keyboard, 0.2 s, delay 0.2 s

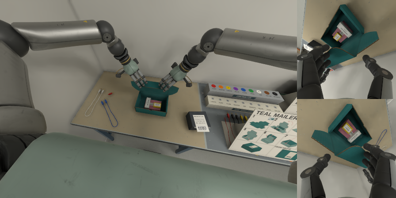R 122 465 422, -38 92 10, -73 -23 -64, 87, tips 0 -52 145, 23 51 147, 0 53 147, -23 50 147. L -58 464 457, 41 91 -4, -45 24 86, 87, tips 0 53 145, 23 -51 146, 0 -52 147, -23 -50 146. Base. Head 11 56. Camera 702, 0 83 56, 100 0 0

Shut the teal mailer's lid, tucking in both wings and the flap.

R> d6 f12 s5 i3 e5 j3 x16 L> a8 f12 s2 i2 q5 l4 x4
